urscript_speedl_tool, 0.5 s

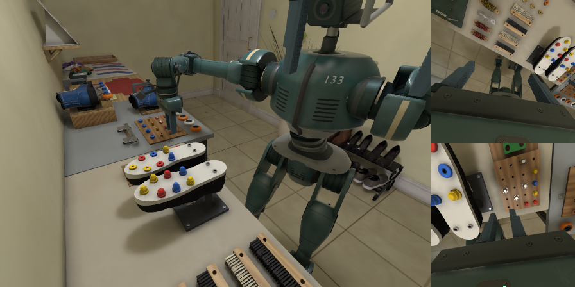R -155 342 669, 1 100 -1, -53 1 85, 26. L 136 46 225, 0 100 0, -74 0 68, 110. Base. Camera 527, 0 52 86, 100 -1 0

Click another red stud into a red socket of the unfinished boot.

speedl(in_tool([-0.083, 0.127, 0.139, 0.01, 0.00, 0.00]), a=5) # right
rq_move(194) # right
speedl(in_tool([0.000, 0.000, 0.000, 0.00, 0.00, 0.00]), a=5) # left
rq_move(0) # left
set_base([0.000, 0.000, 0.000])
